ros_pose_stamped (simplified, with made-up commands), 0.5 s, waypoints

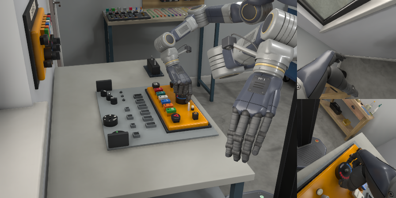R 390 -157 49, 1 0 -100, -33 94 0, 33, tips 15 13 124, 15 77 125, 7 45 63, -10 43 56, -22 42 51. L 472 506 281, 0 0 -100, -73 -68 0, 96, tips 15 12 123, 21 -106 124, 4 -106 125, -13 -107 122, -28 -104 102. Base. Camera 785 1051 673, -18 -88 -45, -98 21 -1
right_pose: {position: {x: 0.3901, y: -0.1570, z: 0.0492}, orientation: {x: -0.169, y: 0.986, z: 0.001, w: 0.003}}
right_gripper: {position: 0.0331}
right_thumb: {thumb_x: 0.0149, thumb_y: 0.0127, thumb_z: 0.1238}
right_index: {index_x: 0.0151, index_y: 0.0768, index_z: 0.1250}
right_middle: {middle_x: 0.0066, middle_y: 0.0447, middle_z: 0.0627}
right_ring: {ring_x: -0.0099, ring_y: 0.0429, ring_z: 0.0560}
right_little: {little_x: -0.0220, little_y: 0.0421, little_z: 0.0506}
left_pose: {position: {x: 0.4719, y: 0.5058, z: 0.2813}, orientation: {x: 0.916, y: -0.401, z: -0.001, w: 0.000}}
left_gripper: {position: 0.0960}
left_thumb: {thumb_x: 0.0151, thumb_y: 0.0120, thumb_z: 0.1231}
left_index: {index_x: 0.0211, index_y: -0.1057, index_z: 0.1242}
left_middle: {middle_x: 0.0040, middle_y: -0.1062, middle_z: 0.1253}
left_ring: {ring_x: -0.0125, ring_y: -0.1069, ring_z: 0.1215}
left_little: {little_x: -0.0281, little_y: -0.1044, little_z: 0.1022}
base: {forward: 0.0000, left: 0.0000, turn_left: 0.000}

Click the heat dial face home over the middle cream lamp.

right_pose: {position: {x: 0.3903, y: -0.1581, z: 0.0530}, orientation: {x: -0.168, y: 0.986, z: 0.002, w: 0.003}}
right_gripper: {position: 0.0176}
right_thumb: {thumb_x: 0.0176, thumb_y: 0.0458, thumb_z: 0.1167}
right_index: {index_x: 0.0188, index_y: 0.0466, index_z: 0.1171}
right_middle: {middle_x: 0.0066, middle_y: 0.0447, middle_z: 0.0626}
right_ring: {ring_x: -0.0101, ring_y: 0.0428, ring_z: 0.0559}
right_little: {little_x: -0.0216, little_y: 0.0421, little_z: 0.0505}
left_pose: {position: {x: 0.4726, y: 0.5053, z: 0.2822}, orientation: {x: 0.916, y: -0.401, z: -0.001, w: 0.000}}
base: {forward: 0.0001, left: 0.0001, turn_left: 0.000}
